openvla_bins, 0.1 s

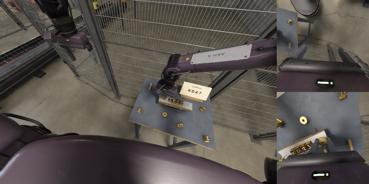R 166 30 629, 0 57 82, -78 -51 36, 29. L -270 -161 459, 0 57 82, -98 -16 11, 110. Base. Camera 623, 0 -57 -82

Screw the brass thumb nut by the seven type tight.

128 128 128 128 153 164 0 128 128 128 128 128 128 255 128 128 128
